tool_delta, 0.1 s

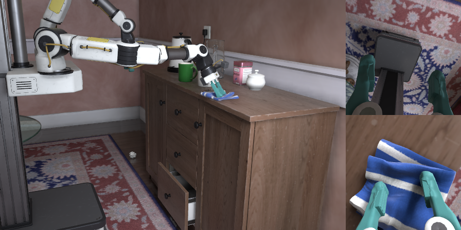R 203 289 1345, 49 85 -20, -37 0 -93, 44. L -206 214 1550, 0 100 0, 39 0 -92, 72. Camera 1109, 0 28 96, 100 -1 0

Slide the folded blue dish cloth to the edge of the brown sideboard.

R499500501501500498500 L500500500500500500500
